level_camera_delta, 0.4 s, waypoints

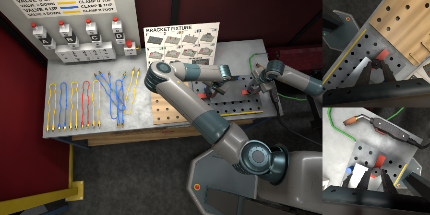R 546 1129 457, 0 100 0, 37 0 -93, 36. L 297 1129 432, 0 100 0, -83 0 56, 36. Base. Camera 1199, 1 96 29, 100 -2 0

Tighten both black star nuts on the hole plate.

R500500500500501500511 L500499500500500500511 B500500500
